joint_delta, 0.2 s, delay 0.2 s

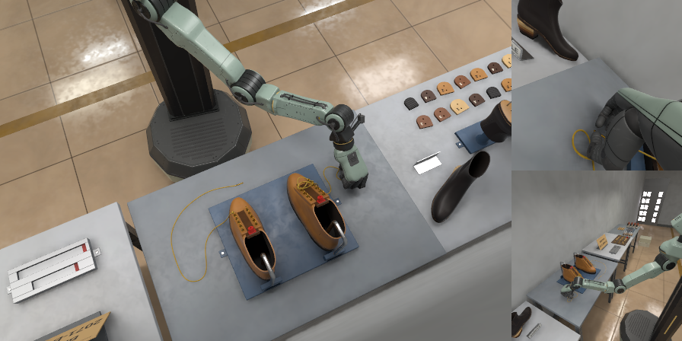R joints -45 51 60 -20 -79 26, 675 511 0, 3 -7 -100, 96 28 1, 2, tips 22 41 129, 24 72 131, 8 52 89, -13 48 79. Torso joints 460. Camera 1082 100 1236, -38 8 -92, 23 97 -2

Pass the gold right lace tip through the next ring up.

R500498496500506502499t500502500i500499500m500500500r500501500
